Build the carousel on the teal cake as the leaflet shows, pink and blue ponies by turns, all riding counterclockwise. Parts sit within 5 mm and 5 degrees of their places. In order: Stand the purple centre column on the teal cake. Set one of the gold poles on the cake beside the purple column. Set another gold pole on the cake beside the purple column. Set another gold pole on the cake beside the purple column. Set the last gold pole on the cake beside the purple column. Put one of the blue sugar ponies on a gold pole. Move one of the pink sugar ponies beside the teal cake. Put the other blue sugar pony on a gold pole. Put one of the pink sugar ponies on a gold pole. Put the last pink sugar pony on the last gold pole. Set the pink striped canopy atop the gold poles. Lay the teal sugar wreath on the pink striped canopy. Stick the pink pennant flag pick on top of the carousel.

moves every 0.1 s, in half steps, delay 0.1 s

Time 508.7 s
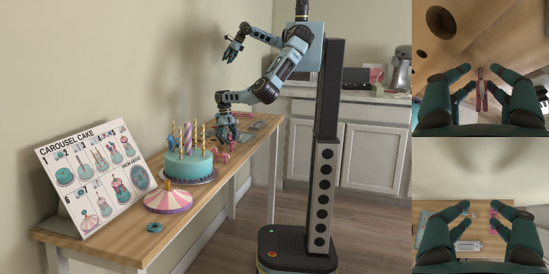C517 R534557859454587519539500592034t519475631i519525631m481525631r481475631e630537858 L528641703511597479589500546032t519524631i519476631m481485632r481516632e564569653

L499490503
L499490503r500497499
hold
hold
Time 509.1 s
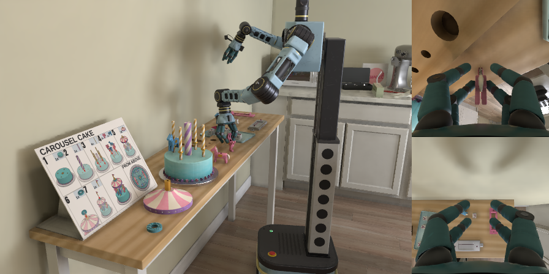C517 R533557859454587519539500592034t519475631i519525631m481525631r481475631e630537858 L527639704511597479589500546032t519524631i519476631m481485632r481516632e564569654

hold
hold
L503506497498498501500
L504512494496498499500m500502500
L504518492495500498500r500496499
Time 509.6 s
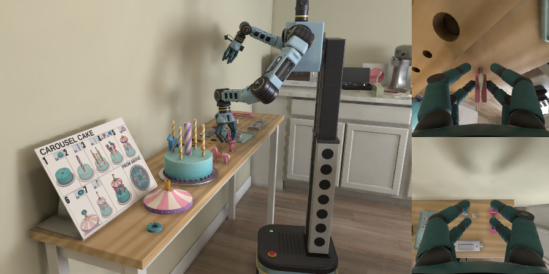C517 R534557859454587519539500592034t519475631i519525631m481525631r481475631e630537858 L527640703511597478589500546032t519524631i519476631m481485632r481516632e564569654

L504516492495500498500
L504512494
hold
L503502497
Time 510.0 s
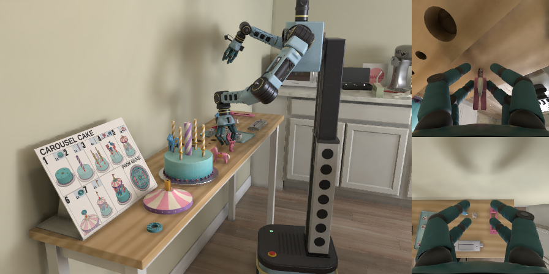C517 R533557859454587519539500592034t519475631i519525631m481525631r481475631e630537858 L528642703513596475589500546032t519524631i519476631m481484633r481516632e563569655

hold
hold
Lm500506497r500494498
Lm500508496r500492497
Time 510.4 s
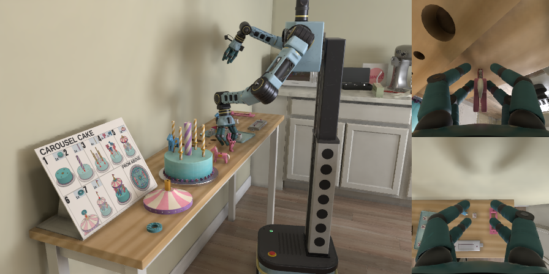C517 R534557859454587519539500592034t519475631i519525631m481525631r481475631e630537858 L528642703513596475589500546032t519524631i519476631m481484633r481516632e563569655

Lm500509496r500489495
Lm500511495r500487494
Lm500513494r500486494
Lm500515494r500485494
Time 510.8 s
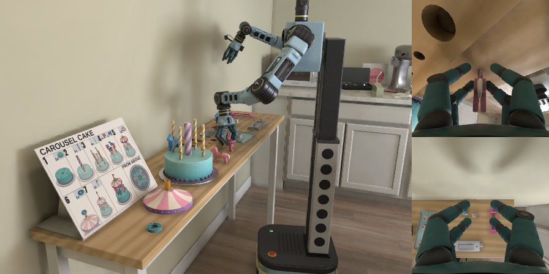C517 R533557859454587519539500592034t519475631i519525631m481525631r481475631e630537858 L528642703513596476589500546032t519524631i519476631m481485632r481514631e563569655

hold
hold
hold
L501492497508498506500
L499486498518496511500
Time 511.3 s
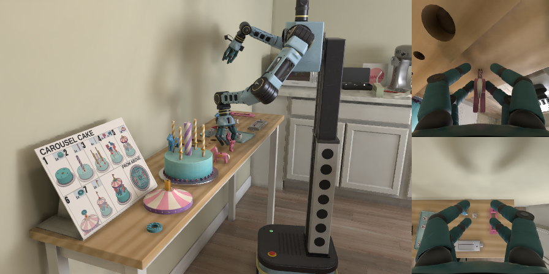C517 R533557859454587519539500592034t519475631i519525631m481525631r481475631e630537858 L528642703513596476589500546032t519524631i519476631m481486631r481513631e564569655

L499482496529494516500
L500482494534494518500
L500484494536492519500
L500488494539492521500
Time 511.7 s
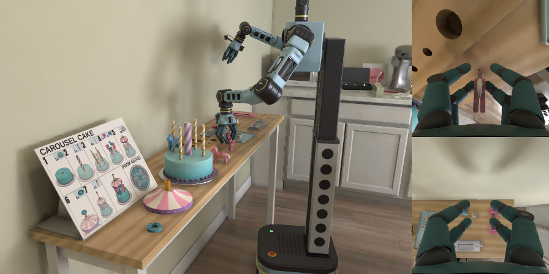C517 R534557859454587519539500592034t519475631i519525631m481525631r481475631e630537858 L527639703502600495587501550032t519524631i519476631m481486631r481513631e569568644

L501492496539490522500
L501494496539490522500
L502494495538490523500
L502494495538492523500
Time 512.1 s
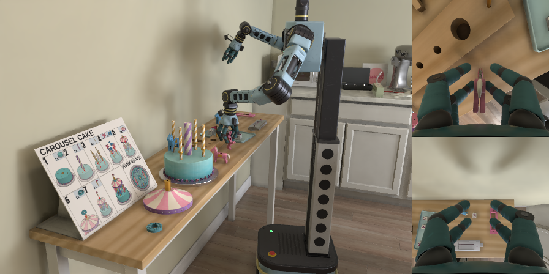C517 R534557859454587519539500592034t519475631i519525631m481525631r481475631e630537858 L527638703490598514584500554032t519524631i519476631m481486631r481513631e577565634

L502494495538492525500
L502494493536492526500
L504496494536492526500
L504496494536490526500
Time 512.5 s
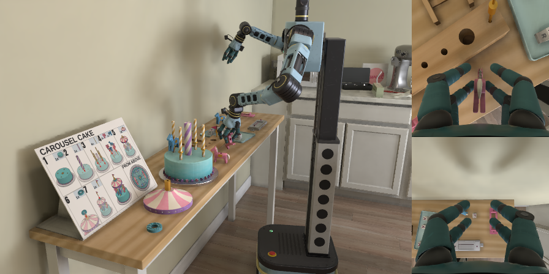C517 R534557859454587519539500592034t519475631i519525631m481525631r481475631e630537858 L526637703475591534581500559032t519524631i519476631m481486631r481513631e585561626

L504496494537490528500
L504498492535492528500e551496483
L504498494534492526500
L504500494532492525500e559514499
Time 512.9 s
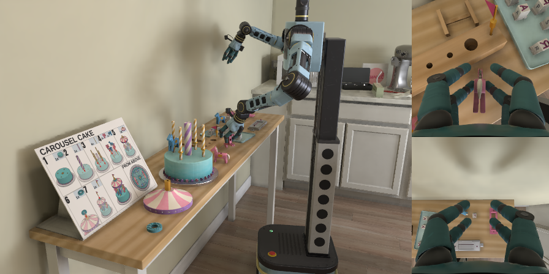C517 R534557859454587519539500592034t519475631i519525631m481525631r481475631e630537858 L526636702459576550578500563032t519524631i519476631m481486631r481513631e593559622

L505500496526494521500
L504500494518494517500
L505504496
L504508494
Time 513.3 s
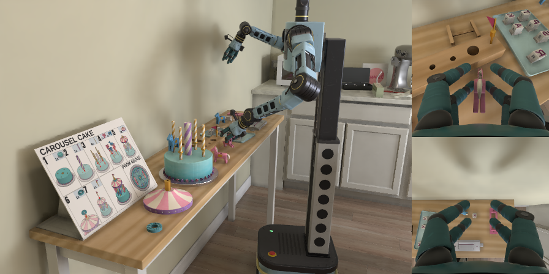C517 R534557859454587519539500592034t519475631i519525631m481525631r481475631e630537858 L527636702449563559575500566032t519524631i519476631m481486631r481513631e600561623

L504510494e511508507
L504510494501500502500e511508507
L505510496
L505510496
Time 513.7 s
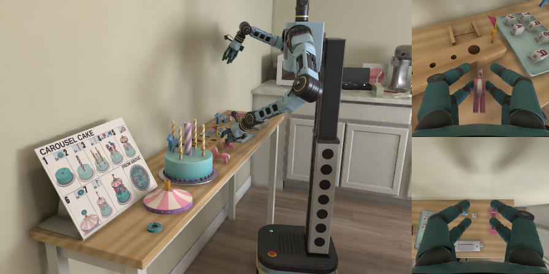C517 R533557859454587519539500592034t519475631i519525631m481525631r481475631e630537858 L527637701448562559575500566032t519524631i519476631m481486631r481513631e601562624

hold
hold
hold
hold
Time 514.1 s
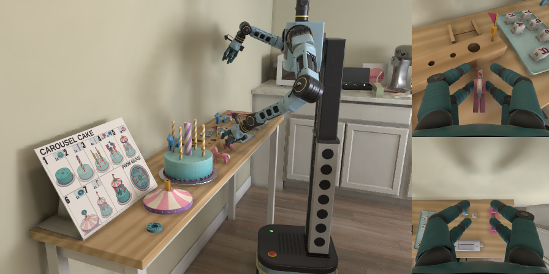C517 R533557859454587519539500592034t519475631i519525631m481525631r481475631e630537858 L527639701448561559575500566032t519524631i519476631m481486631r481513631e601562624

L504502499
L505504496
L505508496e503504503
L503508497e504504505
Le503504503
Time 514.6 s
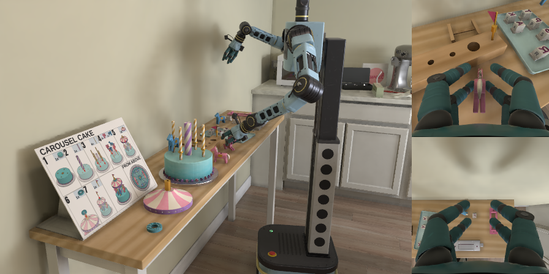C517 R534557859454587519539500592034t519475631i519525631m481525631r481475631e630537858 L528640701448561559575500566032t519524631i519476631m481486631r481513631e602563624

hold
hold
hold
Lm500502500r500499500
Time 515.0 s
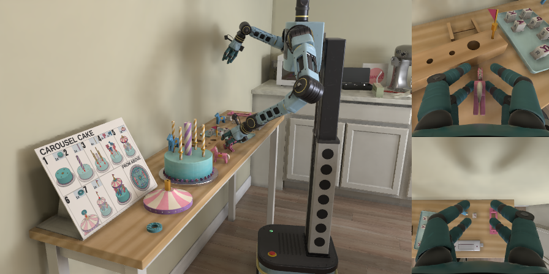C517 R533557859454587519539500592034t519475631i519525631m481525631r481475631e630537858 L528640701448561559575500566032t519524631i519476631m481486631r481513631e602563624

L502498499499500498500m500501500
L502498499493500492500r500499500
L499500503485500486500
L497500503476500481500
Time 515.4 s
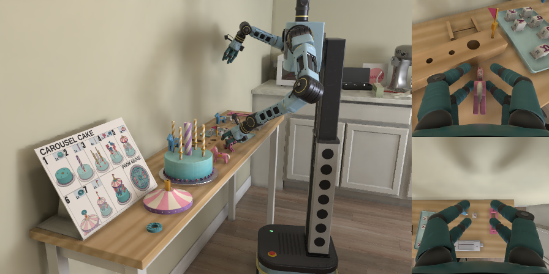C517 R534557859454587519539500592034t519475631i519525631m481525631r481475631e630537858 L527640701451567556575500566032t519524631i519476631m481484632r481515632e602563625

L498500505470500474500e495522523
L498500505467500471500
L496498506464500470500
L495500504464500470500
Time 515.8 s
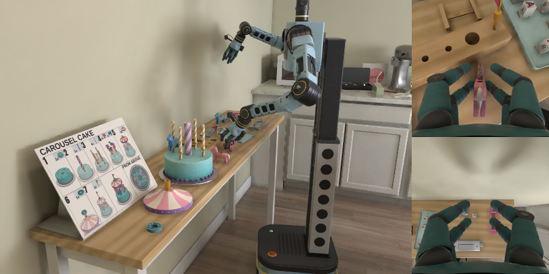C517 R534557859454587519539500592034t519475631i519525631m481525631r481475631e630537858 L527641702462582543575500566032t519524631i519476631m481484632r481515632e599567629

L495500504464500470500
L497502503464500470500
L498502505464500470500
L498502505464500470500
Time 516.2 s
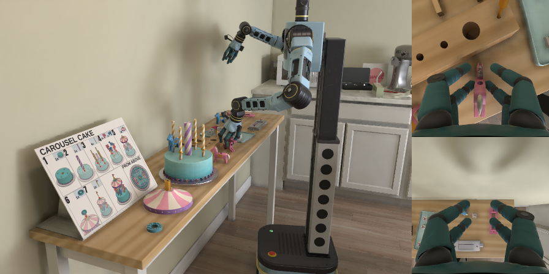C517 R533557859454587519539500592034t519475631i519525631m481525631r481475631e630537858 L526642702478595524575500566032t519524631i519476631m481484632r481515632e591572636

L498502505464500470500
L497504503464500468500
L499504503464500468500
L499504503466500469500
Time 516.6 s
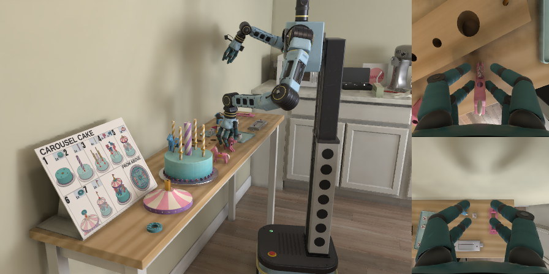C517 R534557859454587519539500592034t519475631i519525631m481525631r481475631e630537858 L526643702497600504575500566032t519524631i519476631m481484632r481515632e580575646

L499504503467500471500
L499504503473500477500e449496554
L501502502479500482500
hold
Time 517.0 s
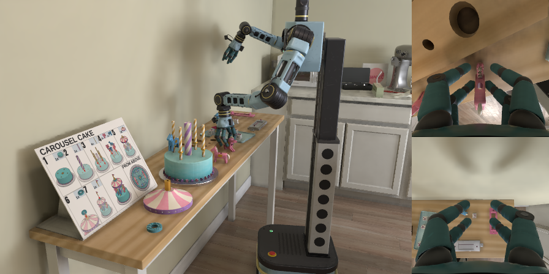C517 R533557860454587519539500592034t519475631i519525631m481525631r481475631e630537858 L526644703513598486575500566032t519524631i519476631m481484632r481515632e572575655

L501500497494500496500
hold
hold
hold
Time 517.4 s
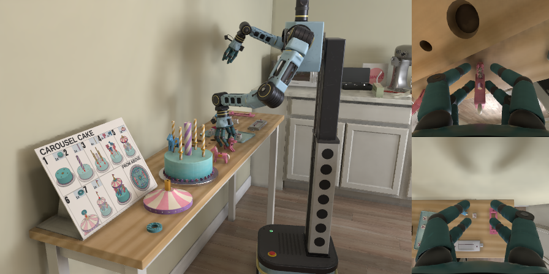C517 R534557859454587519539500592034t519475631i519525631m481525631r481475631e630537858 L526644702514598484575500566032t519524631i519476631m481484632r481515632e570574657

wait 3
Lm500507498r500495498
Lm500510498r500492498
Lm500512497r500490497
Lm500512496r500488496
Lm500514495r500486495
hold
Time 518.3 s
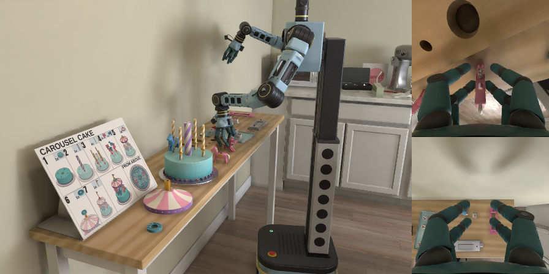C517 R534557859454587519539500592034t519475631i519525631m481525631r481475631e630537858 L526644702514598484575500566032t519524631i519476631m481486632r481514632e570574657

hold
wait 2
L503490497509500508500e499490473
L504482494516500516500e505484446
L508478491524500521500e520482428
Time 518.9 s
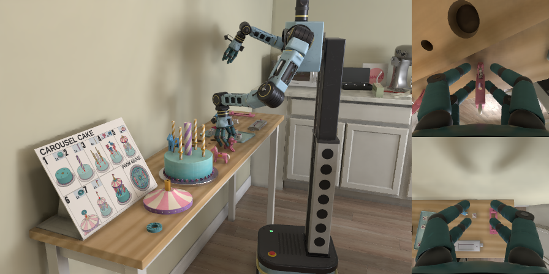C517 R533557860454587519539500592034t519475631i519525631m481525631r481475631e630537858 L526642702508599490575501566032t519524631i519476631m481486632r481514632e571573653

L509480490530500526500
L509484489534500526500
L509488489535500528500
L507490489535500528500
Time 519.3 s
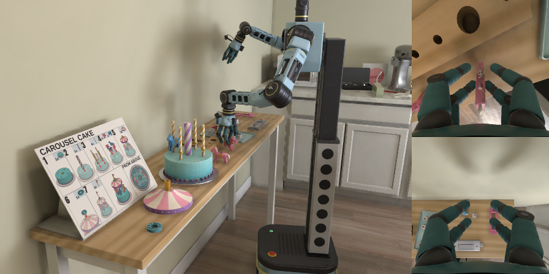C517 R534557859454587519539500592034t519475631i519525631m481525631r481475631e630537858 L527639701492599509575500566032t519524631i519476631m481486632r481514632e578570640

L509492489536500530500
L509492490536500530500
L509492489536500530500
L509494489536500530500e558472455
